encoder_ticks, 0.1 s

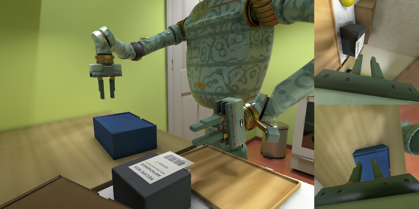R joints 72 12 -66 69 102 -121 -1, 554 -76 165, 1 -1 -100, -100 -5 -1, 28. L joints 50 72 -102 111 -45 -67 63, 466 354 121, 98 -9 -16, 16 -3 99, 24. Torso joints 359. Base. Camera 743 677 279, -47 -86 -20, -88 48 -3
2871,2181,1302,2832,3211,667,2031,28,2618,2865,886,3310,1542,1289,2763,24,359,0,0,2048

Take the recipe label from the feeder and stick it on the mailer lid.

2871,2181,1302,2831,3211,667,2031,28,2615,2853,887,3292,1538,1290,2771,24,359,0,0,2048
